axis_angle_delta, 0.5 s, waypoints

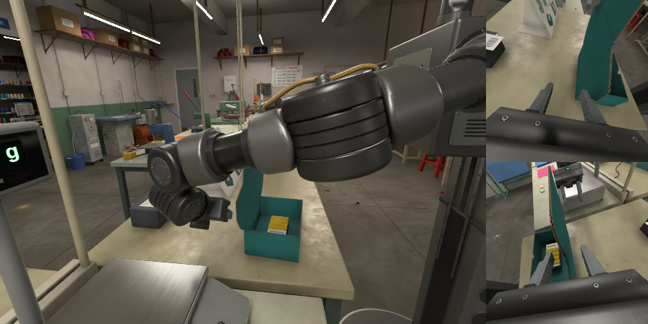R 544 -37 219, 4 82 -57, 100 -6 -1, 52. L 610 229 157, -5 -82 -58, -100 6 1, 52. Base. Camera 418 744 454, 22 -93 -28, -98 -22 -3

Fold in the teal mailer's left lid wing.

right position: 0.0 0.8 -0.5; rotation: -0.10 -0.76 -0.65 0.3
left position: -0.1 0.0 0.0; rotation: 0.01 -0.89 0.46 0.1
base: 0.0 0.0 0.0
